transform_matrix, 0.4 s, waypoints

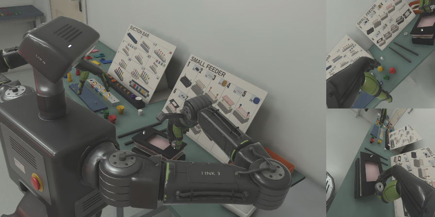R 398 -82 914, 1 1 -100, 50 87 1, 20, tips 15 28 124, 24 61 125, 7 64 125, -10 43 56, -22 41 51. L 379 329 966, 0 0 -100, -90 43 0, 96, tips 15 9 124, 21 -103 125, 4 -102 125, -12 -103 122, -28 -102 104. Base. Camera -315 -624 1563, 66 56 -50, 67 -74 5
right matrix: -0.869 0.495 0.006 0.398 0.495 0.869 0.007 -0.082 -0.002 0.009 -1.000 0.914; gripper: 0.020; thumb: 0.015 0.028 0.124; index: 0.024 0.061 0.125; middle: 0.007 0.064 0.125; ring: -0.010 0.043 0.056; little: -0.022 0.041 0.051
left matrix: -0.428 -0.904 0.000 0.379 -0.904 0.428 0.003 0.329 -0.003 0.002 -1.000 0.966; gripper: 0.096; thumb: 0.015 0.009 0.124; index: 0.021 -0.103 0.125; middle: 0.004 -0.102 0.125; ring: -0.012 -0.103 0.122; little: -0.028 -0.102 0.104
base: 0.000 0.000 0.000

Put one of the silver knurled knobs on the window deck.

right matrix: -0.869 0.495 0.001 0.395 0.495 0.869 0.004 -0.083 0.001 0.005 -1.000 0.917; gripper: 0.005; thumb: 0.017 0.037 0.122; index: 0.022 0.058 0.124; middle: 0.006 0.060 0.123; little: -0.021 0.041 0.051
left matrix: -0.428 -0.904 -0.001 0.380 -0.904 0.428 0.003 0.329 -0.002 0.002 -1.000 0.966; little: -0.028 -0.103 0.104
